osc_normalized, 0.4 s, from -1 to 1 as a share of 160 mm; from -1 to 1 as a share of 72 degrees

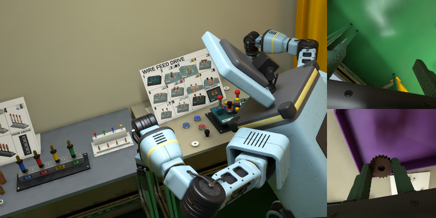R 433 -637 78, 0 0 -100, -56 -83 0, 33. L 373 421 248, 0 0 -100, 0 100 0, 110. Base. Camera -248 1123 1118, 51 -67 -54, -84 -53 -14

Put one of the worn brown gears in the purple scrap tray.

[-0.005, 0.009, -0.045, 0.001, 0.001, -0.004, 1.00, 0.000, 0.000, 0.000, 0.000, 0.000, 0.000, -1.00, 0.000, 0.000, 0.000]
